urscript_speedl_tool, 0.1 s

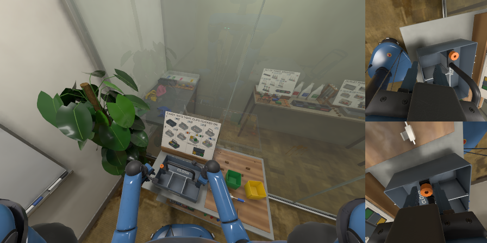R 111 823 289, -18 98 7, -48 -3 -88, 36. L -199 769 295, 11 97 22, 64 -24 73, 36. Base. Camera 994, 0 71 71, 100 0 0

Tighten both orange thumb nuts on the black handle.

speedl(in_tool([0.002, 0.002, 0.004, 0.03, 0.02, -2.05]), a=5) # right
rq_move(158) # right
speedl(in_tool([0.008, 0.065, 0.037, 0.12, -0.11, -1.29]), a=5) # left
rq_move(157) # left
set_base([0.000, 0.000, 0.00])
